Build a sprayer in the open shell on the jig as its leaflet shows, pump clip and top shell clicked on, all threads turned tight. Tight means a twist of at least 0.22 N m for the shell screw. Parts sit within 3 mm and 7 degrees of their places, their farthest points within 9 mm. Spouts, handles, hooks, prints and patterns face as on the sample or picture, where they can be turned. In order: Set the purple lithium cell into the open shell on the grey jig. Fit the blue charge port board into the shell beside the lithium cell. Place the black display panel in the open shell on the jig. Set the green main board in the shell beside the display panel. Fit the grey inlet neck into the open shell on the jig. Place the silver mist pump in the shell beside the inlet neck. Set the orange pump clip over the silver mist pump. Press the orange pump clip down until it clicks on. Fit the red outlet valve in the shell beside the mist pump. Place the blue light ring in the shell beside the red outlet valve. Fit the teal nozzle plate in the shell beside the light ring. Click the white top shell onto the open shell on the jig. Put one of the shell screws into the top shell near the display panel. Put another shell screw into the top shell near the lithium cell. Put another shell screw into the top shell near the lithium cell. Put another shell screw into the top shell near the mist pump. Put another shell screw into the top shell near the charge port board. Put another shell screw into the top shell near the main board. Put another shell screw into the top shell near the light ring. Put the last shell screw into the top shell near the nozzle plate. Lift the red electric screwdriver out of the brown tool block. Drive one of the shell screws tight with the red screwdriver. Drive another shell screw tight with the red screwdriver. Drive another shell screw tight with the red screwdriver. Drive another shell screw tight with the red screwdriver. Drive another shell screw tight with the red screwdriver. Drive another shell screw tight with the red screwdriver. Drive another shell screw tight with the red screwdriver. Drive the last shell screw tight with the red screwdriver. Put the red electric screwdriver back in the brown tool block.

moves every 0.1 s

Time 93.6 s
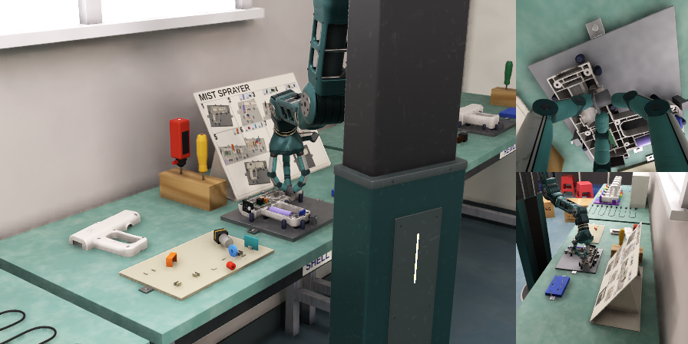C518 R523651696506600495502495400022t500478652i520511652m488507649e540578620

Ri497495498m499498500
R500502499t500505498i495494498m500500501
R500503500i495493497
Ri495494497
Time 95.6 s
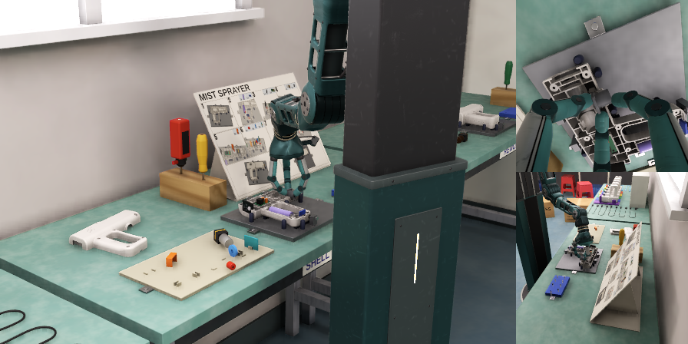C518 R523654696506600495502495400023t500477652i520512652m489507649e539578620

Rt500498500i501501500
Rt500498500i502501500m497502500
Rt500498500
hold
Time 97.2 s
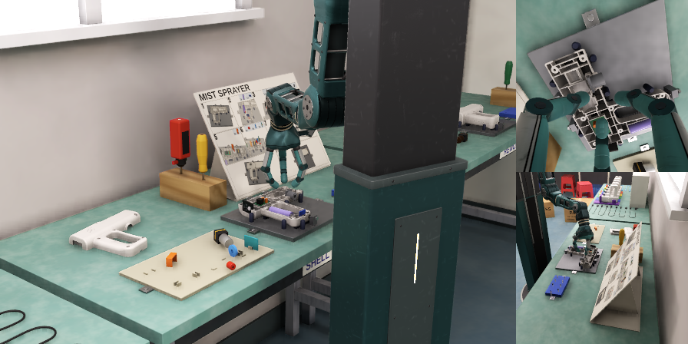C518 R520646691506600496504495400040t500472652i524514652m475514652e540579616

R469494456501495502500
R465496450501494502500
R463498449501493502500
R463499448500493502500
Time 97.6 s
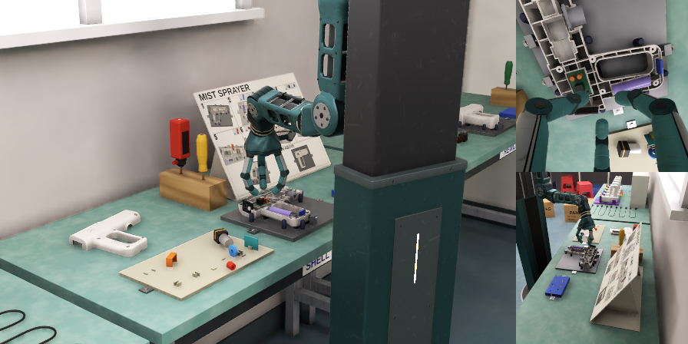C518 R506644670504600498513498401040t500472652i525514652m475514652e545580603

R463500448500492503500
R462502448500492503500
R463503449500493502500
R465506451500494502500
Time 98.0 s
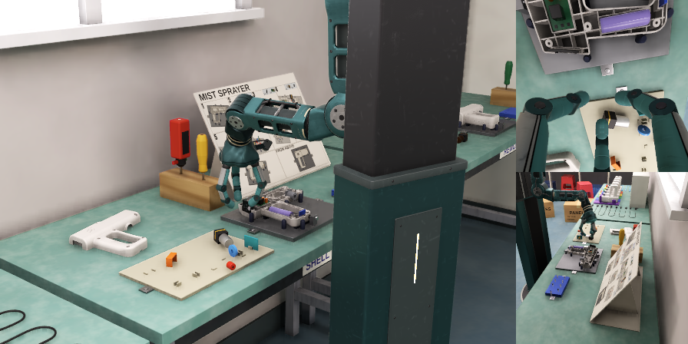C518 R491645649502600500524499403041t500472652i525514652m475514652e552579600

R468509456500495502500
R475510466
R482509477500498501500
R490506488
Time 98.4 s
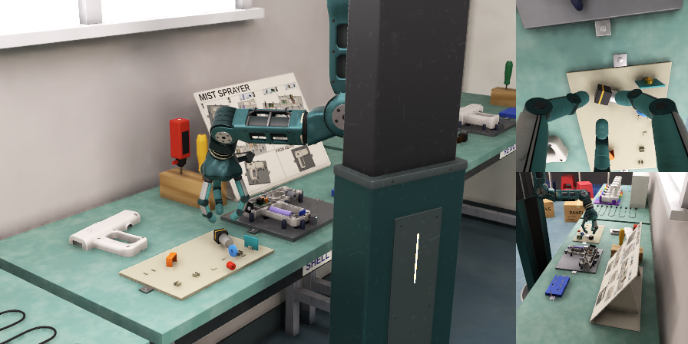C518 R482649636500600501528501404041t500472652i525514652m475514652e550580603

hold
hold
R501500500
R501501500
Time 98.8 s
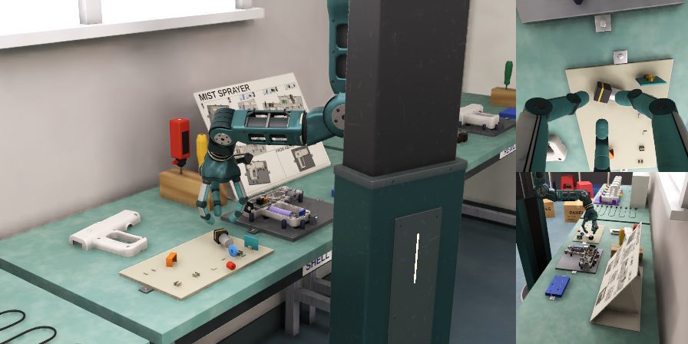C518 R482649636500600500528500404041t500472652i525514652m475514652e550580603

R501508499499501500500
R502515499
R502519500500501500500
R501518500
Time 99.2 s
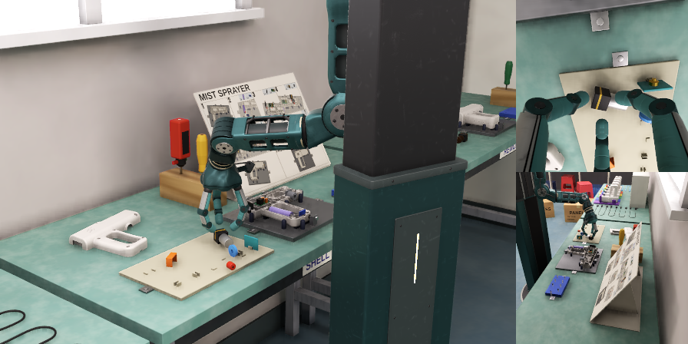C518 R483655635500600500527500404041t500472652i525514652m475514652e549580604

R500514500500501500500
R500510500
R500505500
R500502500
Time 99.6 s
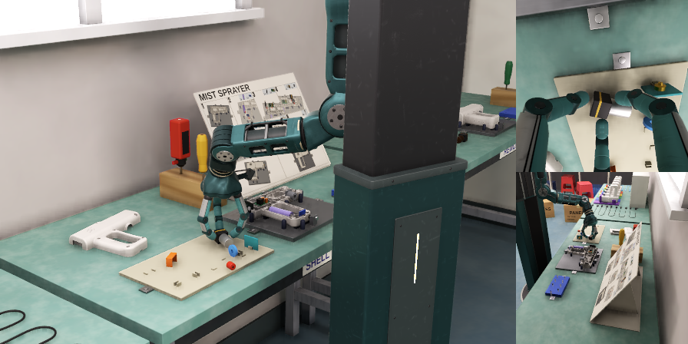C518 R482658635500600500526500403041t500472652i525514652m475514652e548580604

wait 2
Rt500502500i498499500m501499500
Rt500504500i496498500m506496500
Rt500504500m508495500
Rt500504500i496498500m503498500
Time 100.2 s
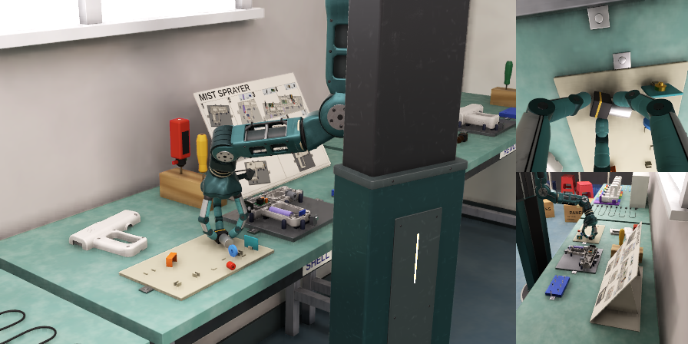C518 R482658635500600500526500403032t500475652i522513652m480512652e548580604

Rt500504500i496498500m504498500
Rt500504500i496498500
Rt500501499i497498498m503498498
Rt500506497i490494495m509495495
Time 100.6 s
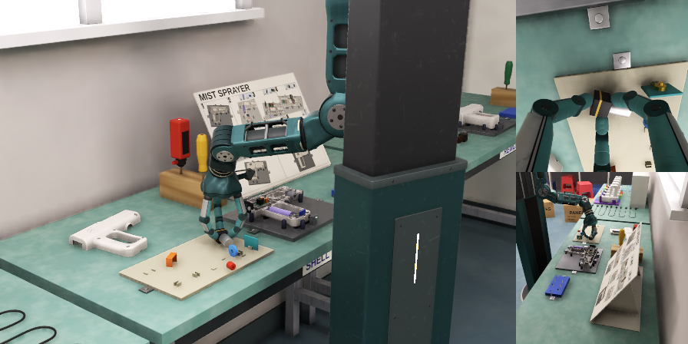C518 R483658635500600500526500403028t500478652i520511652m482511652e548580604

Rt500511495i485491492m515491492
Rt500511495i484491492
R500499500
R500493500t500506498i489494495m509495496
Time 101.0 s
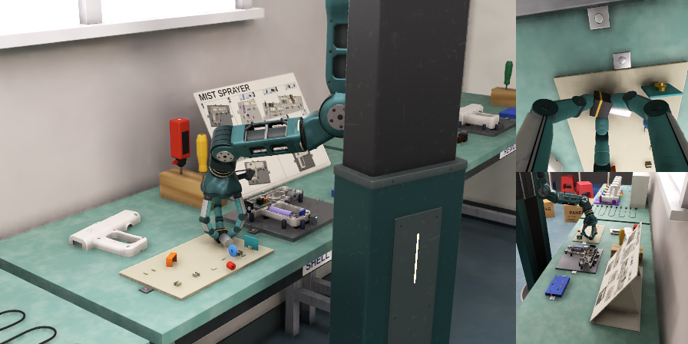C518 R483658635500600500526500403025t500479651i519511652m483510651e548580604

R501486501
R503476505500504500500
R507469511500510500500
R516470527499517500500t500508497i487493494m511494495
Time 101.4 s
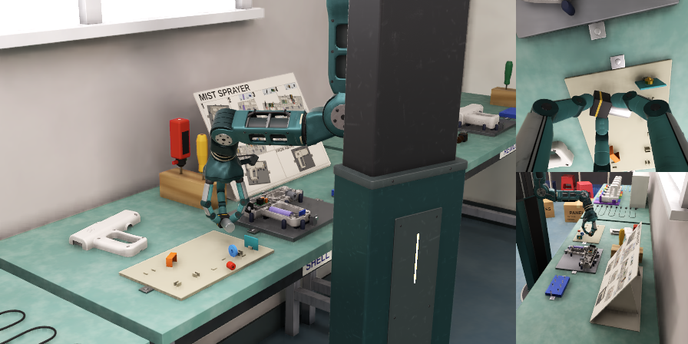C518 R484648639500600500517500401026t500479652i519511652m483510651e550580603

R525478544499522500500t500509496i486492493m513493494
R530487554499527500500t500510495i484491492m514492493
R532494557500530500500
R533498557500533499500
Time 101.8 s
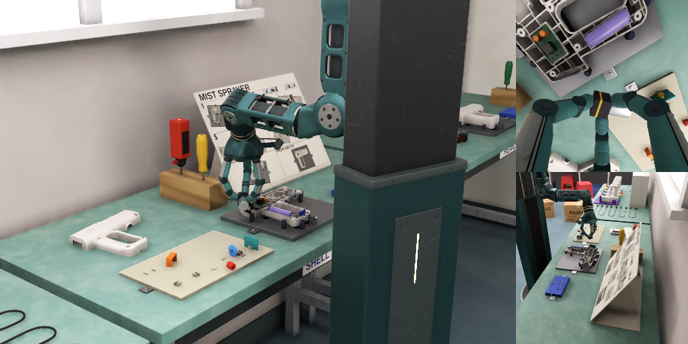C518 R496643660499600498479498402025t500480651i519511652m483510651e546580603

R533500557499534499500
R532500557499533499500
R533500558499532499500
R532500558500529499500
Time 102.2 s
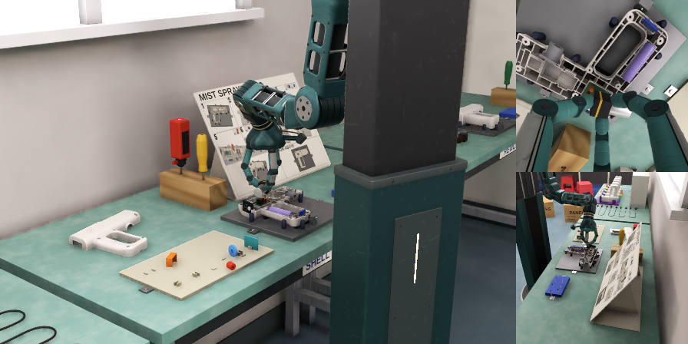C518 R509643683498600496438496422025t500480651i519511652m483510651e537579615

R531502554500525499500
R525508543500519499500
R517514530500513499500
R508515515
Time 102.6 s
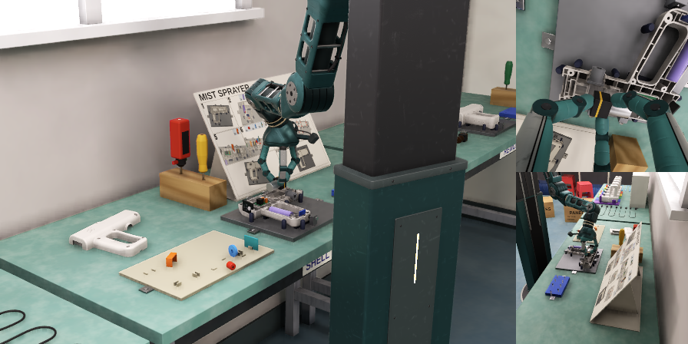C518 R518647699498600496421496439025t500480651i519511652m483510651e532575631

R503511505501502499500
R500506499
R499502499
R499500500500500500500
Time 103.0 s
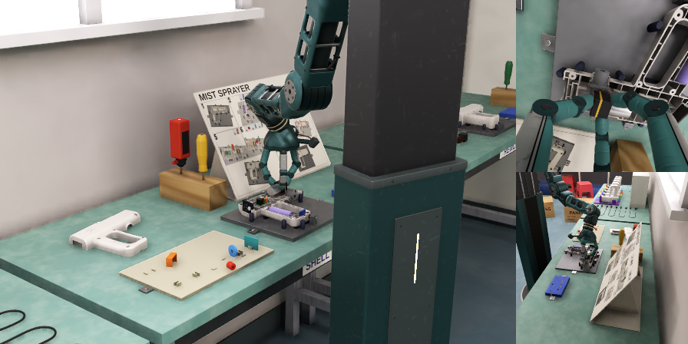C518 R518650700498600497420497440025t500480651i519511652m483510651e531574633

hold
hold
R500501500498499499500
R499502501497498499500
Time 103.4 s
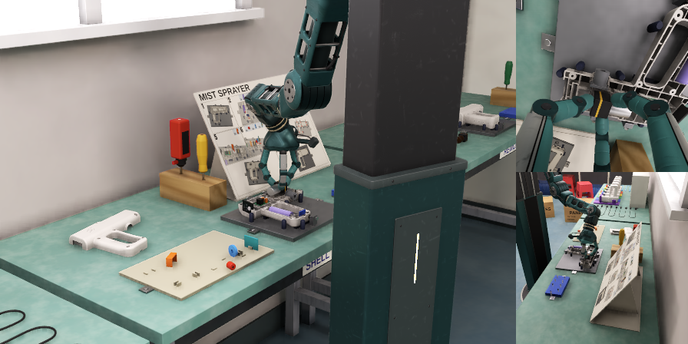C518 R518650700499600495421496439025t500480651i519511652m483510651e531574634

R499503501
R500503501499499500500
R500503500
R500502500
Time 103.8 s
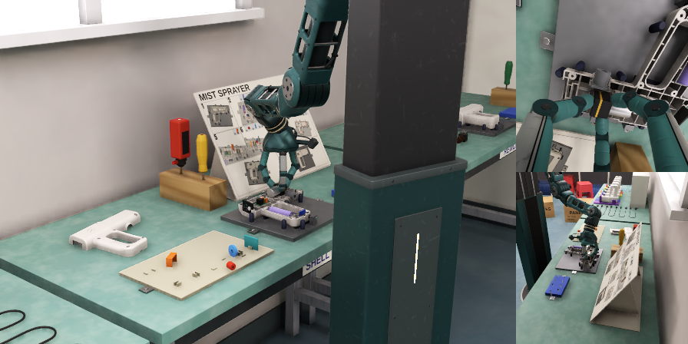C518 R517651700499600493421495438025t500480651i519511652m483510651e530573636

R500503500t500509496i484490491m514493493
R500503500m514493493
Rm515493493
Rm515493493
Rm515493493
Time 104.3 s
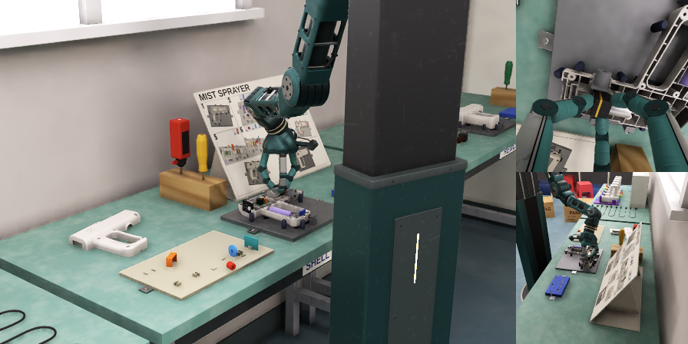C518 R517652700499600494422495438025t500479651i519511652m483510651e530572636

Rm514493493
Rm514493493
R500502500m515494493
R500504500m515494493
R500504500m515494493
R500503500m515494493
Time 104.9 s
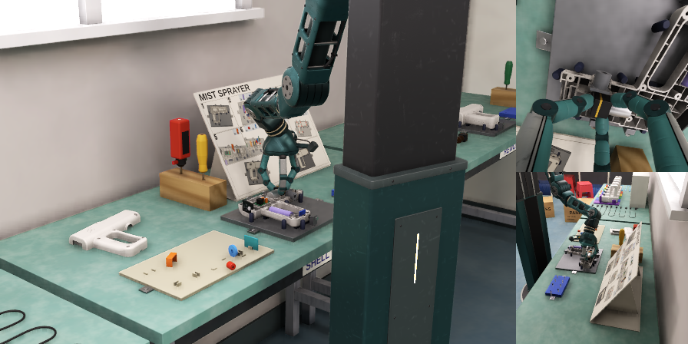C518 R518653700499600493421495438025t500479651i519511652m483510651e530572637

Rm515494493
Rm515494493
Rm515494493
Rm515494493
Rt500507497i487493493m511495495
Rt500502499i496497498m504498498
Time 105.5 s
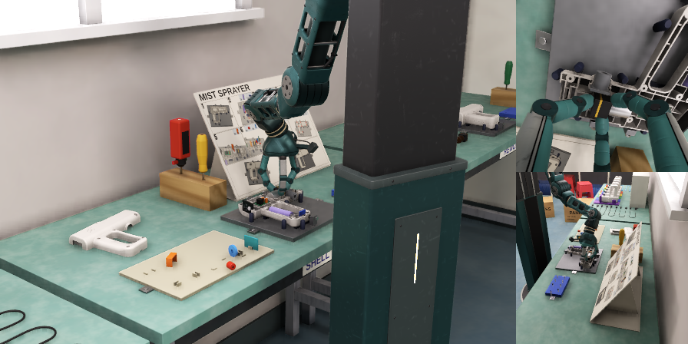C518 R517654700499600493421495438025t500479651i519511652m483510651e530572637

Rt500499500i501500500m499500500
Rt500499500i501501500
Rt500498500i501501500m499501500
Rt500498500i502501500m498501500
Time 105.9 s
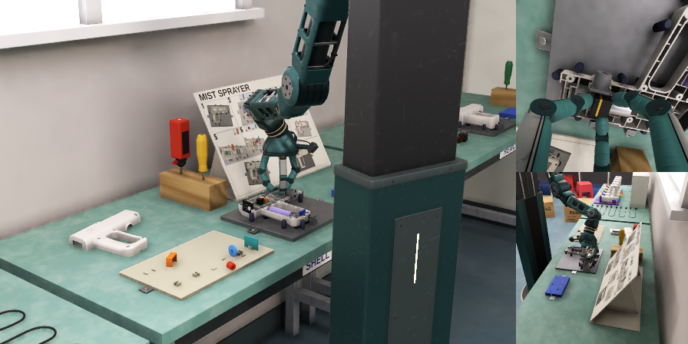C518 R517654700499600494421495438030t500477651i521512652m481511652e530572637

Rt500498500
Rm497502500
R500499500t500498500i501501500
R500495500t500498501m497501501
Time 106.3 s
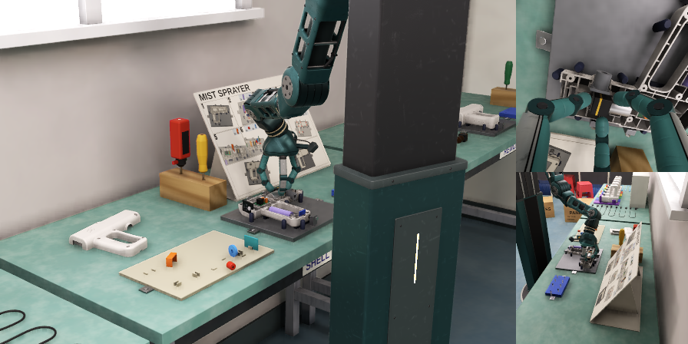C518 R517653700499600493421495438035t500475652i523513652m478513652e530572637

R500491500t500498501
R500486500
R500484500
R500488500
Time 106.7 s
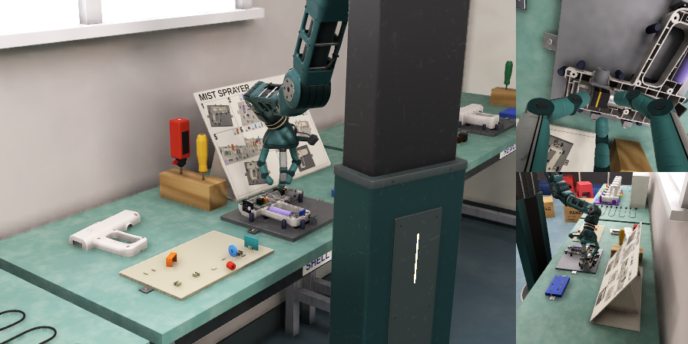C518 R517648700499600494421496438037t500473652i523513652m477513653e531573635

hold
hold
hold
R494498490500498500500t500496500i503502500m496502500
R486496478500495500500
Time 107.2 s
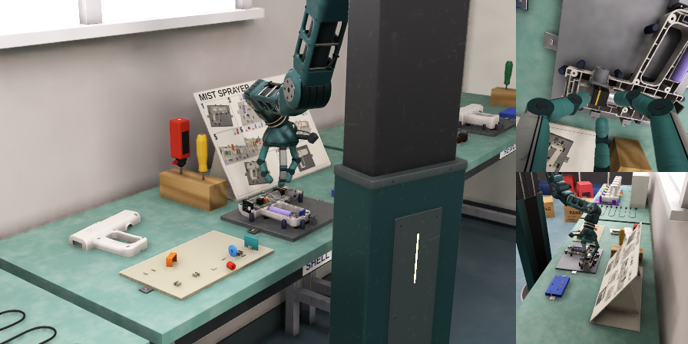C518 R517647699499600494422495438039t500472652i524514652m476514653e531574634

R477495464500491500500
R471494454500487500500
R467495448500484500500
R466497446500481499500
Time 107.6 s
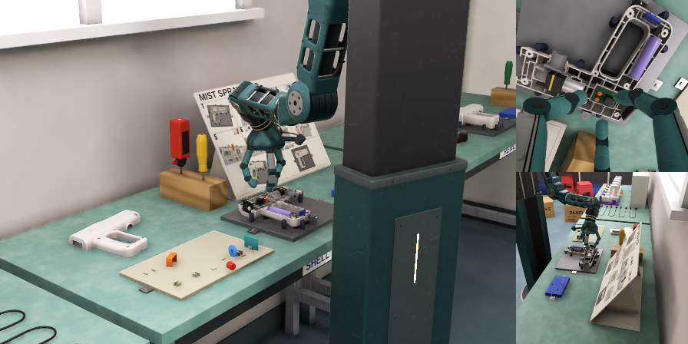C518 R506645682501600494434496425045t500469652i526515652m473515653e533578620

R465498446500479499500
R466500447500478500500
R466500447499477500500
R466500446499476499500
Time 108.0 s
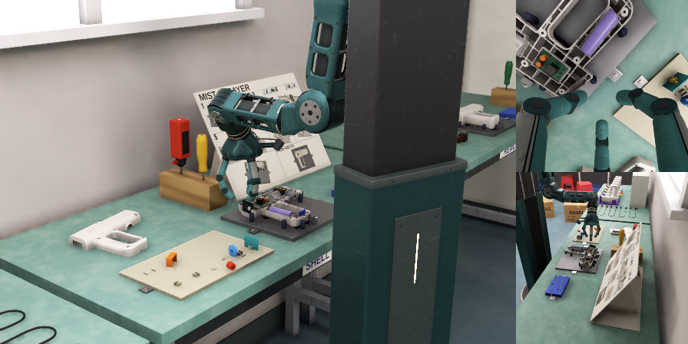C518 R493644659504600496459498409045t500469652i526515652m473516653e538579609

R465500446499476499500
R464501446499476500500
R464501446498476500500
R465502446498477499500
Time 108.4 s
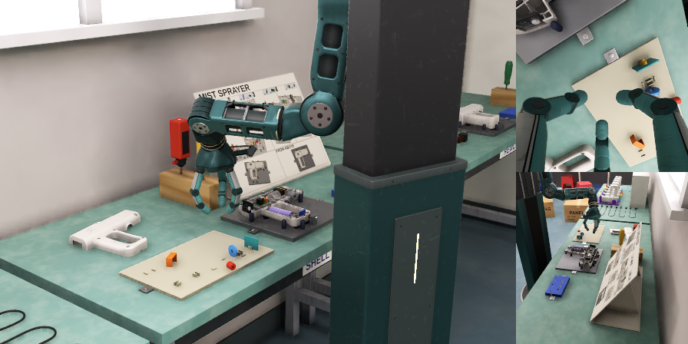C518 R479644637507600497492498400045t500469652i526515652m473516653e538580606

R465503446498479499500
R465505447498481499500
R466508450498483499500
R469510454498486500500
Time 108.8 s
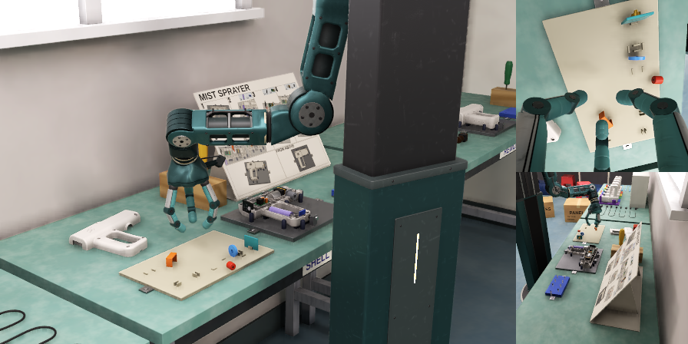C518 R466646615510599498520496402045t500469652i526515652m473516653e529578604

R476510464498490500500
R484508474499494500500
R492504487
hold
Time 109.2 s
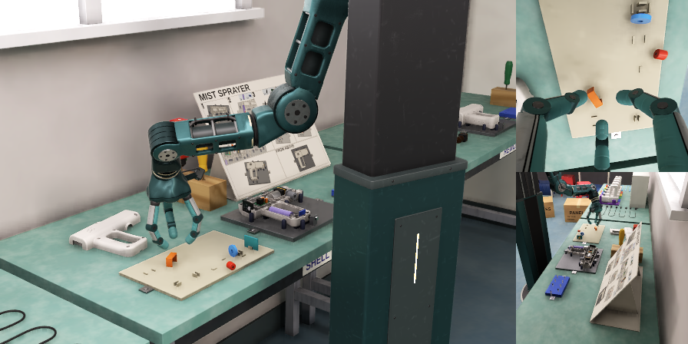C518 R459650604511599498530495405045t500469652i526515652m473516653e522577600

R500500500
hold
R500502500
R500508500
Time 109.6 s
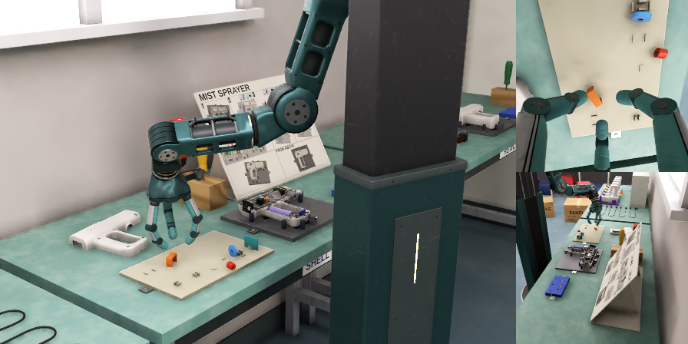C518 R459650603510599498529495405045t500469652i526515652m473516653e522577600

R500515500500501500500
R500518500
R500518500500501500500
R500514500
